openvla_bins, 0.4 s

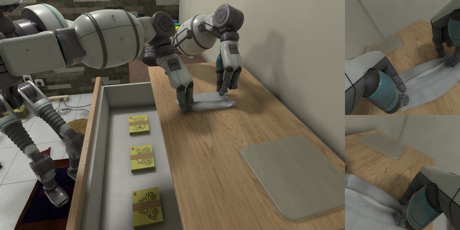R 43 -37 701, 16 76 64, 27 59 -76, 11, tips 21 35 153, 24 78 154, 9 54 91. L 180 -94 763, -13 83 55, -25 -56 79, 0, tips 22 -45 152, 24 -71 154, 8 -54 93. Camera 1377, 1 -79 -62

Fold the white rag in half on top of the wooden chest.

128 128 128 128 128 128 24 128 128 128 128 128 128 128 128 128 128 133 133 128 128 128 6 128 128 128 128 128 128 128 128 128
